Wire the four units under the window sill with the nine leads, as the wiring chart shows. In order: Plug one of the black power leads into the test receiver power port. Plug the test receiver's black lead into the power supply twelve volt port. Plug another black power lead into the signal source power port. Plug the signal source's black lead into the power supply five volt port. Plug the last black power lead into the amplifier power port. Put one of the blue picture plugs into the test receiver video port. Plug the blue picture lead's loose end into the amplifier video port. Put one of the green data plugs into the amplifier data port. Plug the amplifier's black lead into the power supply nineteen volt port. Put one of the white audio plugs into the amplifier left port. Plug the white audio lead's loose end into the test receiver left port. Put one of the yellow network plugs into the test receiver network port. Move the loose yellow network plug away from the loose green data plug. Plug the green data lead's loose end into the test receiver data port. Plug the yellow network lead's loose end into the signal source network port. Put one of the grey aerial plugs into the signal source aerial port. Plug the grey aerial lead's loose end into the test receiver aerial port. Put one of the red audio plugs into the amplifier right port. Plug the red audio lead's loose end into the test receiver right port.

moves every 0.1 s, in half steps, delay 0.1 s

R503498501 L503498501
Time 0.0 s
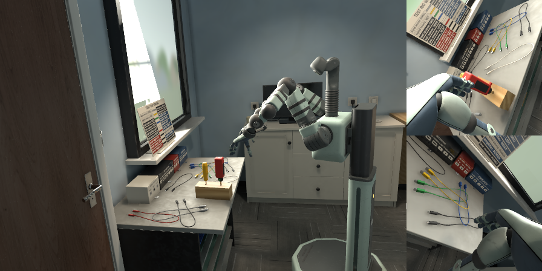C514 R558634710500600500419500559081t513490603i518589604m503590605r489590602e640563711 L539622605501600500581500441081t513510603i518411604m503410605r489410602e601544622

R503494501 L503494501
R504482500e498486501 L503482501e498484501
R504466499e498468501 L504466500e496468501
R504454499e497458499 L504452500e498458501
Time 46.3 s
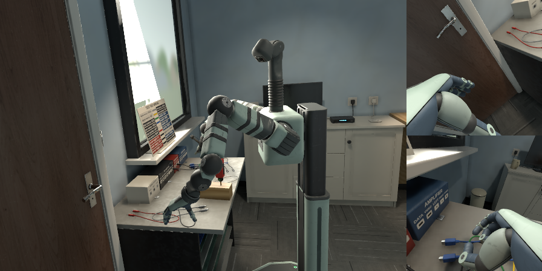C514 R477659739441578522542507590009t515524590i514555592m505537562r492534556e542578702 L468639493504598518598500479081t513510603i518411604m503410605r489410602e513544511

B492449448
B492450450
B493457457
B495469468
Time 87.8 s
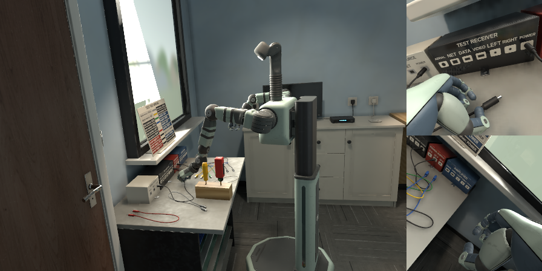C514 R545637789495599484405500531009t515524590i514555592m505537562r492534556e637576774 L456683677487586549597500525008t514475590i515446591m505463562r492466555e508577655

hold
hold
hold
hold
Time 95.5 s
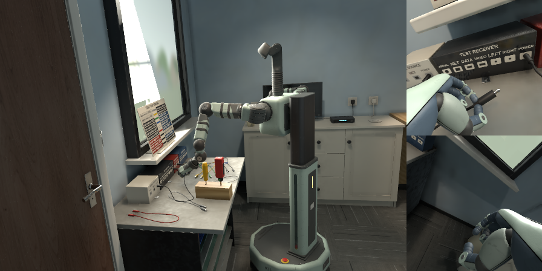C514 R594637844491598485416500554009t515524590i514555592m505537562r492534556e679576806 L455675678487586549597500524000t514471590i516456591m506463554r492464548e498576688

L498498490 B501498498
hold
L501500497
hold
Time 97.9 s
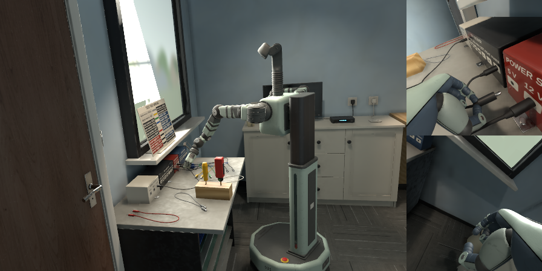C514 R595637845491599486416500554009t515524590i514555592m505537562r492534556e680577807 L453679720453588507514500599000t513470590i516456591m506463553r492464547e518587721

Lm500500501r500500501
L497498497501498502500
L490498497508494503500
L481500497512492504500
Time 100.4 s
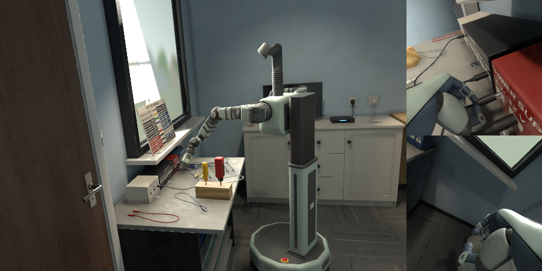C514 R595637845491599485416500554009t515524590i514555592m505537562r492534556e680576807 L446678720449585511508492599000t512469590i516456592m506463553r492464547e516589718

L498488501503502512500
L496488500502500510500
L492492501500500506500
L488494503
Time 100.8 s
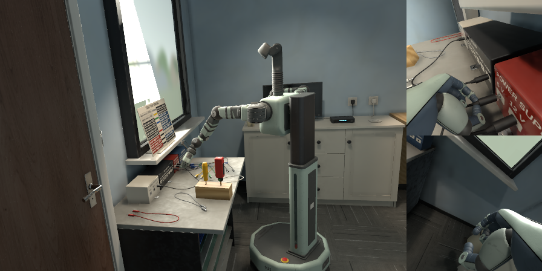C514 R595637845491599486416500554009t515524590i514555592m505537562r492534556e680576807 L446677721443581512510492599000t512469590i516456592m506463553r492464547e517588719

L486494501
L482492503
L482492503
L478490504
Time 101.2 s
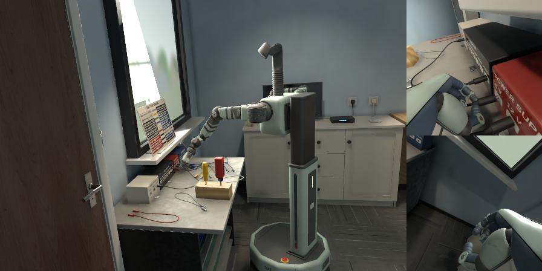C514 R595637845491599486416500554009t515524590i514555592m505537562r492534556e680576807 L445676721443581511509493599000t511468589i516455592m506463553r492464547e517590719

L476490505
L474490506
L474492506
L474492506
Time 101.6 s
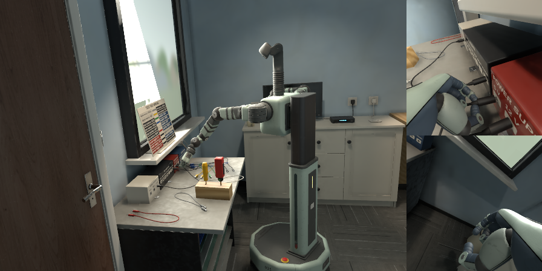C514 R596637845490598486416500554009t515524590i514555592m505537562r492534556e679576807 L445676721443582511509493599000t510468588i516455592m506463553r492464547e517591719

hold
hold
L481494506
L486496503
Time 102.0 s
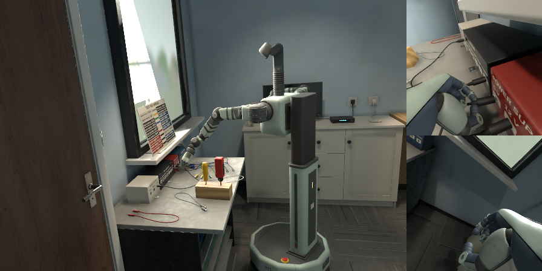C514 R596637845491599486416500554009t515524590i514555592m505537562r492534556e679576807 L445676721443581511509493599000t510468588i516455592m506463553r492464547e517591719

L493496503
L496498501
L496498501
hold
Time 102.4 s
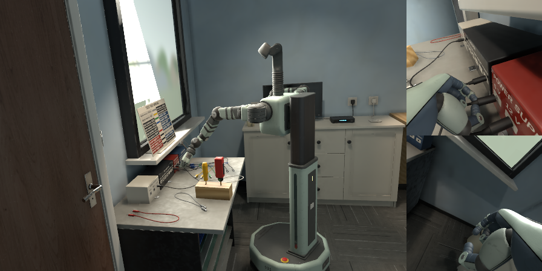C514 R595637845491599485416500554009t515524590i514555592m505537562r492534556e679576807 L445677721442581511510493599000t511468588i516455592m506463553r492464547e517590719

hold
hold
L494496502501500504500
L494496502502500506500
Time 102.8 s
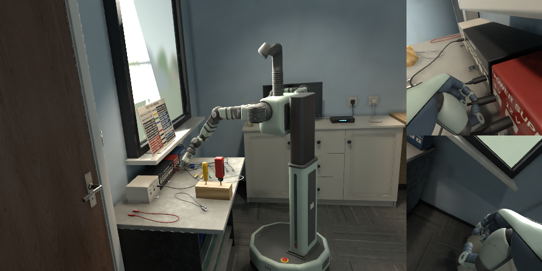C514 R595637845491599486416500554009t515524590i514555592m505537562r492534556e680576807 L445676721442581511509493599000t511468589i516455592m506463553r492464547e517590719

L494498502501500508500
L494498502501500508500
L493498503
L489496504501502504500
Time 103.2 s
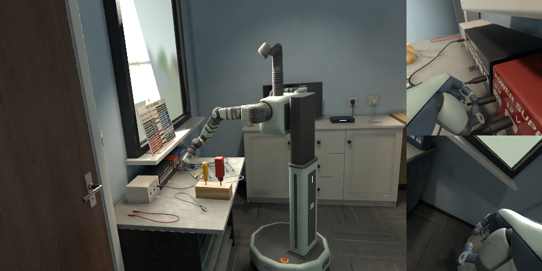C514 R595637845491599486416500554009t515524590i514555592m505537562r492534556e680576807 L445677721439578511509493599000t512468589i516455592m506463553r492464547e518591720

L484494504
L481492506
L476492505
L474490506
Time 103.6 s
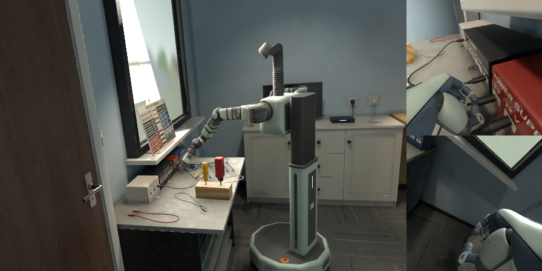C514 R596637845491599486416500554009t515524590i514555592m505537562r492534556e680576807 L444677722438578512509492599000t511468588i516455592m506463553r492464547e518592720

L476490505
L474486506
L473486507
hold
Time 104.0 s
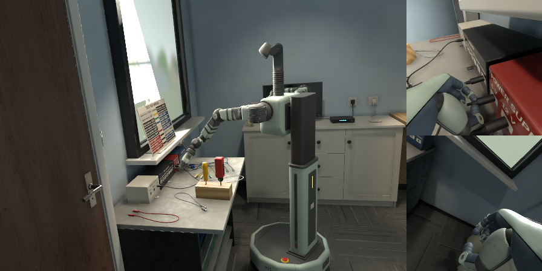C514 R596637845491598486416500554009t515524590i514555592m505537562r492534556e680576807 L444677722439578511509493599000t511468588i516455592m506463553r492464547e518593719

hold
L484490504
L494494502
L496496501t504496499i501506496m500500502r500500502
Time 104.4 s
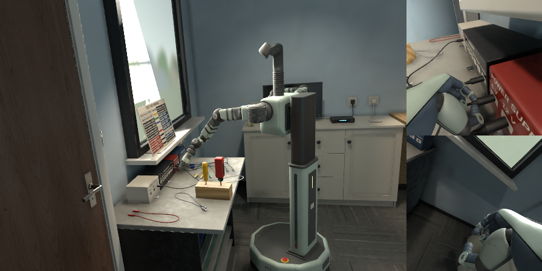C514 R595637845491599486416500554009t515524590i514555592m505537562r492534556e679576807 L444677722438578512509492599000t511468588i516455592m506463553r492464547e518593719

Lt504503501i500497499m500500505r500502505
Lt503508502i499491500m500500506r500503506
Lt503509502i499490500m500500504r500502506
Lt502508502i499492500r500500506
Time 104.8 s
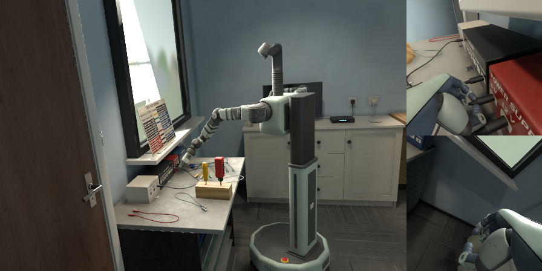C514 R595637845491599485416500554009t515524590i514555592m505537562r492534556e680576807 L444677722438577512510492599002t513471589i515450591m506463558r492467552e517592720

L496496501t503508502i499497500m499500504r500499505
Lt504508502r500499504
Li500501500
Lt505507502m500500501
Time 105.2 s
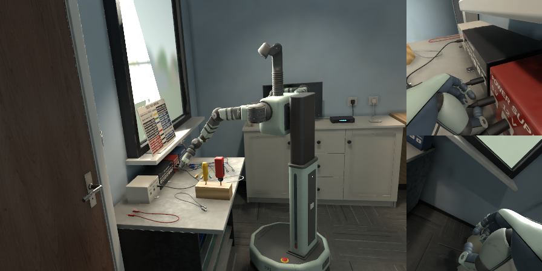C514 R595637845491599486416500554009t515524590i514555592m505537562r492534556e680576807 L444676721438577512510493599008t512474590i514444591m505463562r492466558e517591719

L498496505t505507502i500501500r500499500
L508490503t505507502r500499499
L517482500t505507501
L526478496t503505501r500500498
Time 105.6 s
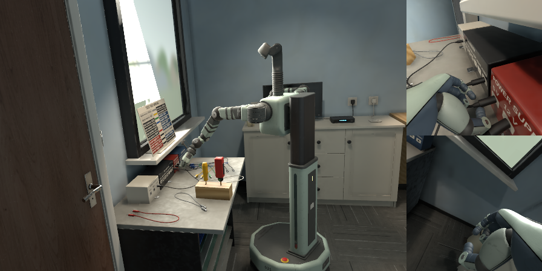C514 R595637845491599485416500554009t515524590i514555592m505537562r492534556e680576807 L445675722438577513511492599013t517480591i514445591m505463562r492465557e517588720

L532476489t499498500
L544470487t497495499r500501499e512448508
L553464483
L560458483
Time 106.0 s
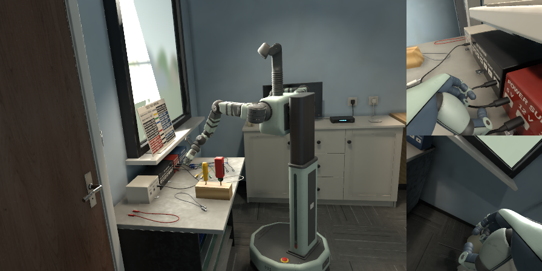C514 R595637845491599486416500554009t515524590i514555592m505537562r492534556e680576807 L455668720438577513511492599010t515477591i514445591m505463562r492466556e519576721

L561460484
L552466485
L536476488
L519486493
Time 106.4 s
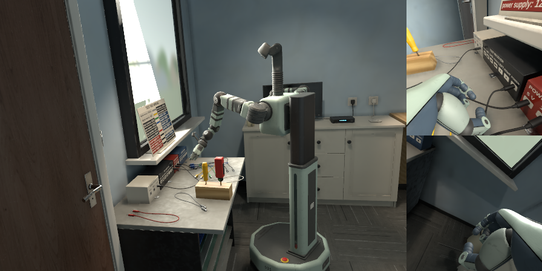C514 R595637845491599485416500554009t515524590i514555592m505537562r492534556e680576807 L465661717437577513511492599010t515476590i514445591m505463562r492466556e522566721

hold
L499500498500498500500
hold
hold
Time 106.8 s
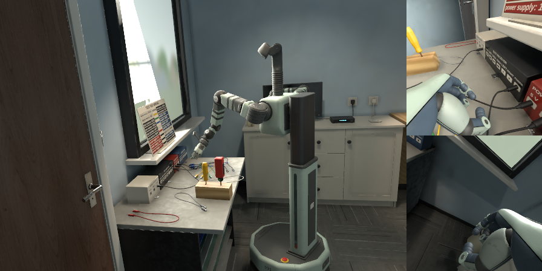C514 R595637845491599485416500554009t515524590i514555592m505537562r492534556e680576807 L466660717437577512510492599010t515476590i514445591m505463562r492466556e522564721

R490496474496492501500 L487478505500516496500
R478496451493482505500 L474456515499534492500
R465500428491478506500 L468440513496550491500
R458506411489478504500 L471432507493562488500
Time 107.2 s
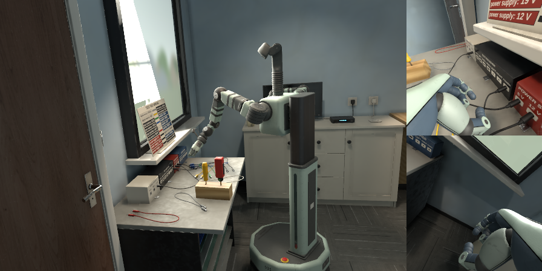C514 R592637838490598481412500547009t515524590i514555592m505537562r492534556e679576807 L463654720444580522527493596010t515476590i514445591m505463562r492466556e523559719

R456512406491480504500 L477432501491568488500
R453514405491480506500 L483436496491568488500
R453516405491482504500 L489440489489568489500
R453516405491482504500 L492442486488570492500
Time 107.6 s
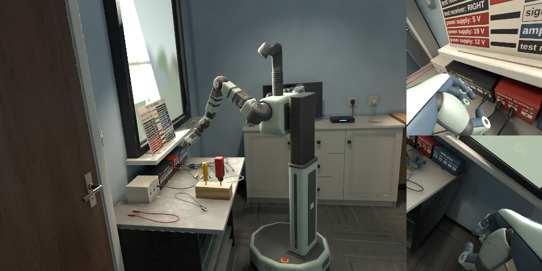C514 R581640818491596473405500532009t515524590i514555592m505537562r492534556e675574809 L459640721467586540570494571009t515476590i514445591m505463562r492466556e523541706

R453518405491482504500 L498446484487570494500
R452518403491484504500 L499448481485570495500
R453520405493484503500e433494520 L501452480484570498500
R454520406492484501500 L503452480485570500500
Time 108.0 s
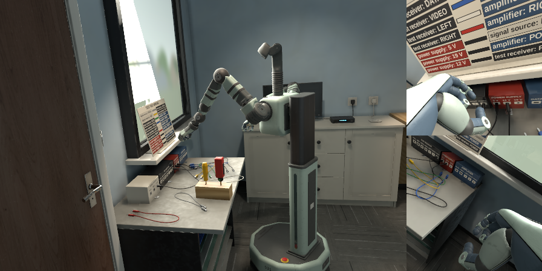C514 R571644796493594466402500520009t515524590i514555592m505537562r492534556e663569813 L459628718493591541596496526009t515476590i514445591m505463562r492466556e524528687

R455522408492486501500 L506454478486570501500
R454522406493486503500 L508456477484570502500
R453524405493486503500 L510458477484570504500
R455524410492486501500 L513460478488570507500
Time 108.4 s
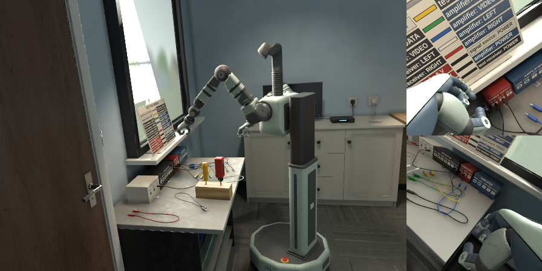C514 R560650776497591460400500508009t515524590i514555592m505537562r492534556e645569817 L461618713511595529596497474009t515476590i514445591m505463562r492466556e525524670

R455526410494486500500e402526492 L514462477488570509500
R455528408494486500500e402532486 L514466475489568511500
R455530410492488501500e406536480 L514476477491556510500
R457532409494488500500e410538474 L514486481494542507500
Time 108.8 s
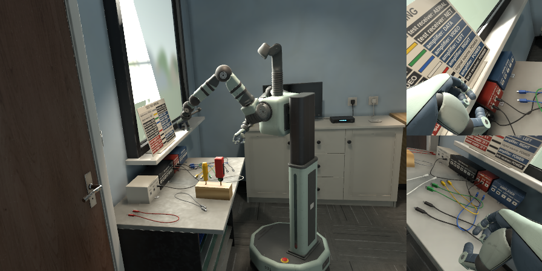C514 R549656755502589455400501497009t515524590i514555592m505537562r492534556e623574815 L463610707515598515571500429009t515476590i514445591m505463562r492466556e526524661

R458532411494490502500 L511494489497522503500
R458536411494490502500 L505496496
R460538417496492500500
R462540421
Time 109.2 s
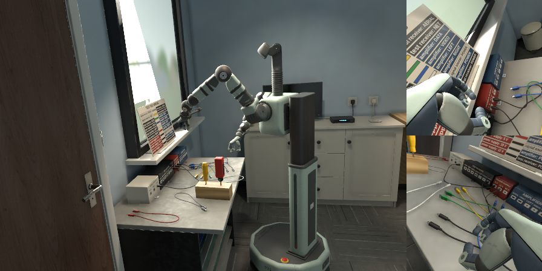C514 R538665733506587451401501488009t515524590i514555592m505537562r492534556e599585805 L464609705514598511560500420009t515476590i514445591m505463562r492466556e526524659

R469540433498498501500
R477542447
R485542463501500502500
R491536478
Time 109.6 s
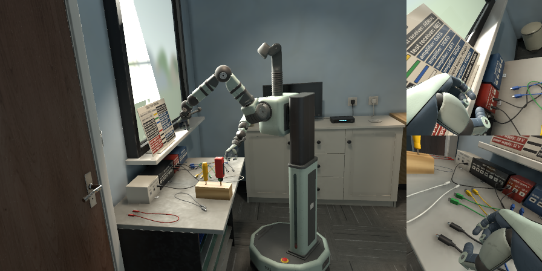C514 R532674721507586450401501487009t515524590i514555592m505537562r492534556e590592797 L464610705514598511560500420009t515476590i514445591m505463562r492466556e526524659

R496520491
hold
hold
R504498500
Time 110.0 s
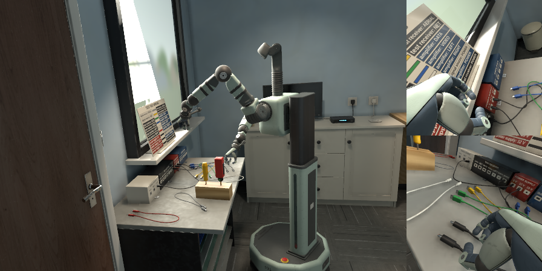C514 R531677719506587450401500487009t515524590i514555592m505537562r492534556e588597794 L464609705514598511560500420009t515476590i514445591m505463562r492466556e526524659

hold
hold
R503500501 L504498500
R503500503 L505498502
hold
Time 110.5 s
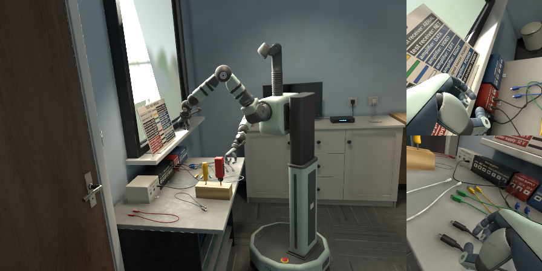C514 R531678720506587450401500487009t515524590i514555592m505537562r492534556e588597794 L465610705514598511560500420009t515476590i514445591m505463562r492466556e526524659

hold
hold
R507506491500498500500e501514497
R512512480
R510516483500498500500
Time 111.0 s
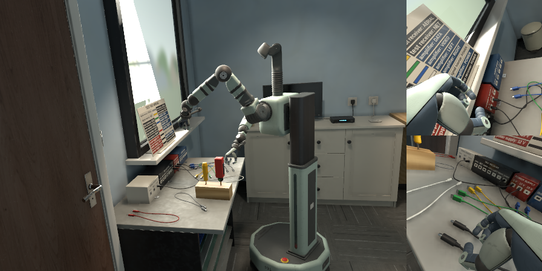C514 R532679718507587450401500487009t515524590i514555592m505537562r492534556e588599793 L465609705514598511560500420009t515476590i514445591m505463562r492466556e526524659

R508516488
R505518491
R503518492
hold
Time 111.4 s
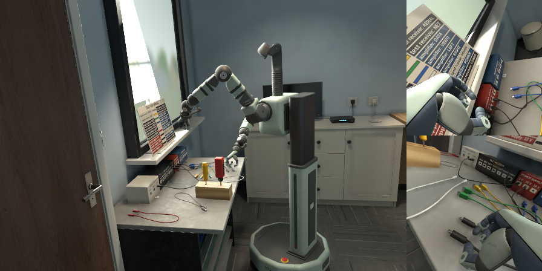C514 R533682716507587451401500486009t515524590i514555592m505537562r492534556e587601792 L465609705514598511560500420009t515476590i514445591m505463562r492466556e526524659

R502502499
R503500501
hold
hold
R502502499
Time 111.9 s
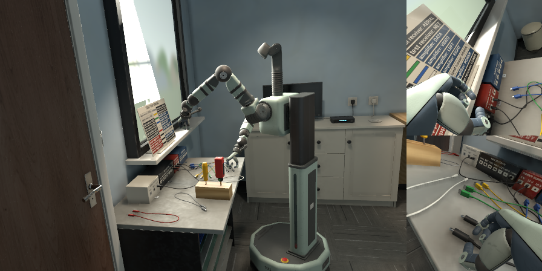C514 R533684715507587451401500486009t515524590i514555592m505537562r492534556e587602791 L465609705514598511560500420009t515476590i514445591m505463562r492466556e526524659

R502504499
R503504501
R503504501
R502506499
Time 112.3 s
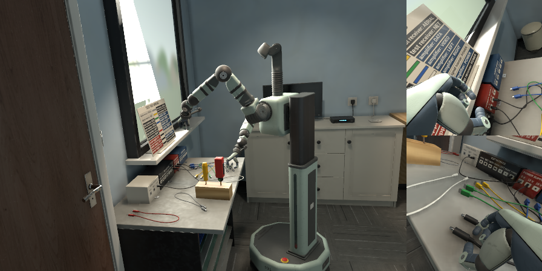C514 R533685715507587451401500486009t515524590i514555592m505537562r492534556e587603791 L465609705514598511560500420009t515476590i514445591m505463562r492466556e526524659

R502506499
R502506499
R502504499t500501500i500498500
R504502500t500504500i501495500
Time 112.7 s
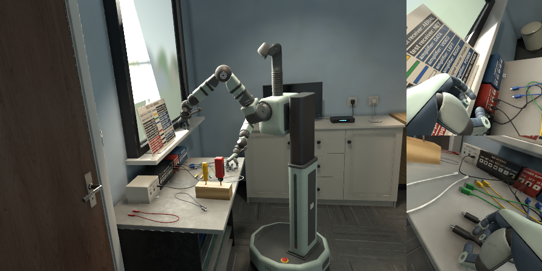C514 R533686715507587450401500486009t515524590i515555591m505537562r492534556e587604791 L465609705514598511560500420009t515476590i514445591m505463562r492466556e526524659

hold
R504504500i501495500
Ri500495500
R503506501t499502500i500495500
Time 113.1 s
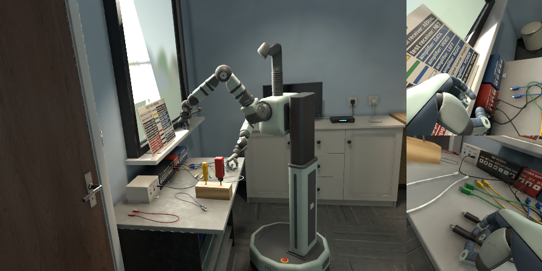C514 R533686715507587450401500486003t515528590i516550592m505537562r492534556e587604791 L465609705514598511560500420009t515476590i514445591m505463562r492466556e526524659

Ri500495500
R504506500t499503500i500496500
Rt499499500i500500501
Rt499501499i500499499m500500499r500500499
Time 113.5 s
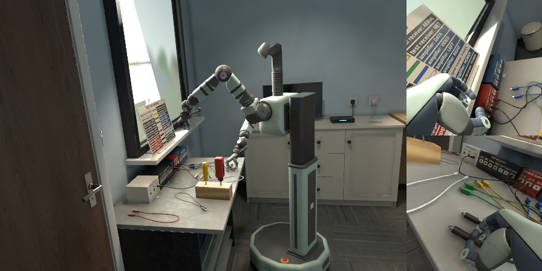C514 R533686715507586450401500486000t515529590i516546592m505537562r492534556e587604790 L465609705514598511560500420009t515476590i514445591m505463562r492466556e526524659

Rt500504498i501496498m500500497r500500497
Ri501496498
Rt500505498i501495498m500500497
Rm500500497r500500498
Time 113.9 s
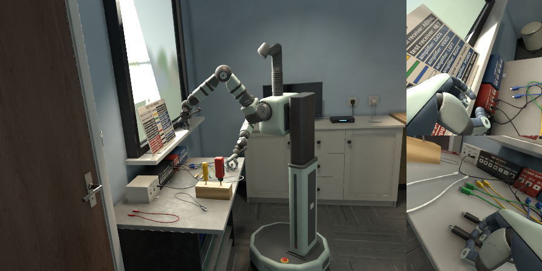C514 R533687715507587450401500486000t515529589i516545591m505537560r492534553e587604790 L465609705514598511560500420009t515476590i514445591m505463562r492466556e526524659

Rr500500498
hold
Rt500505499m500500498r500500498
hold
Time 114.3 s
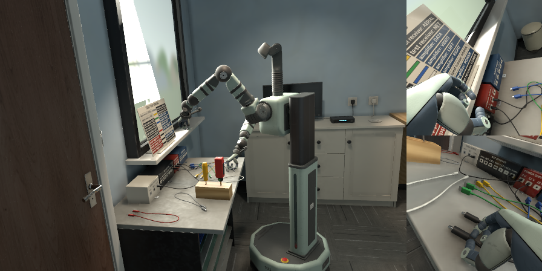C514 R533687715507587450401500486000t515529589i516544591m505537557r492534551e587604790 L465609705514598511560500420009t515476590i514445591m505463562r492466556e526524659

hold
R504496500t500507498i501494497m500500498r500501498
R504488500t500507497m500500498
R502472499t500506497m500500498r500501498
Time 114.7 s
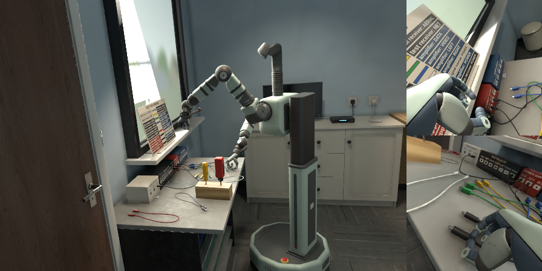C514 R533686715507587451401500486000t515530590i517545591m505537555r492534549e587604791 L465610705514598511560500420009t515476590i514445591m505463562r492466556e526524659

R503458501t500504498i500496498m500501498
R503448503t500503499i500497499m500501499r500501499
R504442509m500500501r500501500
R505434517
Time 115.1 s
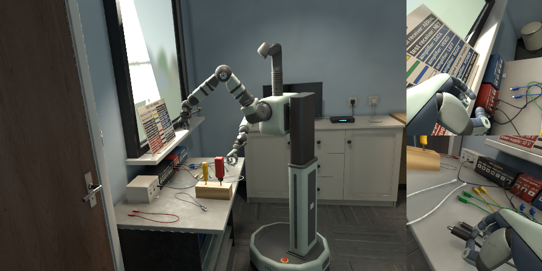C514 R533675716507587451401500486000t515530590i517545592m505538553r492536547e587595794 L465609705514598511560500420009t515476590i514445591m505463562r492466556e526524659

R508426525i500496498r500500501
R510424530e525444531
R510424530
R508436525
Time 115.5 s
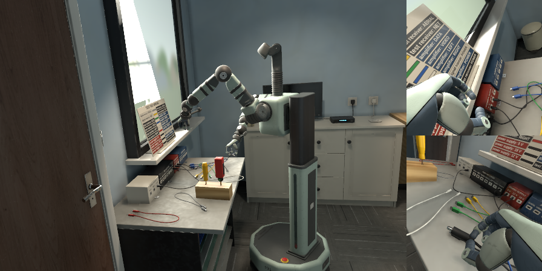C514 R535659722507587451401500486000t514530590i516545592m505537554r492536548e592582800 L465609706514598511560500420009t515476590i514445591m505463562r492466556e526524659

R506454519
R504474509
hold
hold
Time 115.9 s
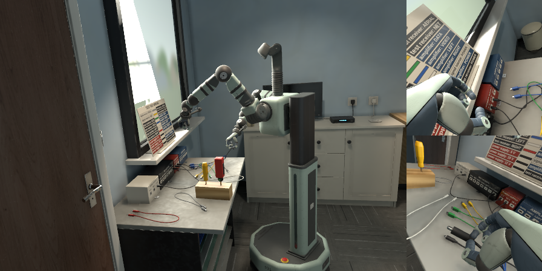C514 R535652725507587451401500486000t514530590i516545592m505537554r492536548e595577801 L465609705514598511560500420009t515476590i514445591m505463562r492466556e526524659

L504498500
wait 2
B500500503
B500502511
B500504523
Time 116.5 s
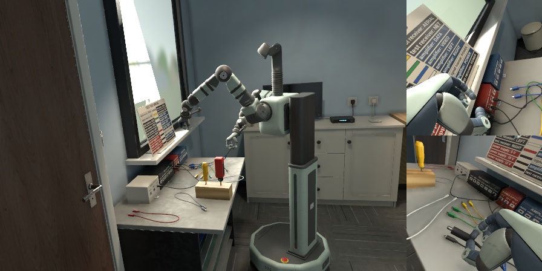C514 R535652725507587451401500486000t514530590i516545592m505537554r492536548e594577801 L465609705514598511561500420009t515476590i514445591m505463562r492466556e527524659

B499505535
B499507547
B499509556
R504498499 B499510563
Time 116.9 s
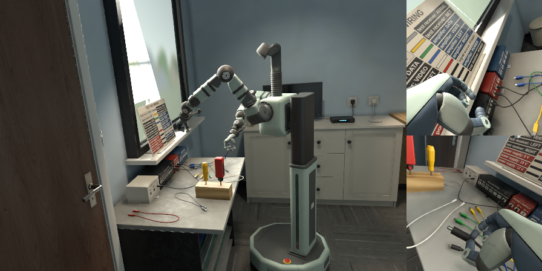C514 R530652712513587452404500473000t514530590i516545592m505537554r492536548e576577794 L463609684513598512570500429009t515476590i514445591m505463562r492466556e531524643

B498510568
B498511574
B498512576
B498512574
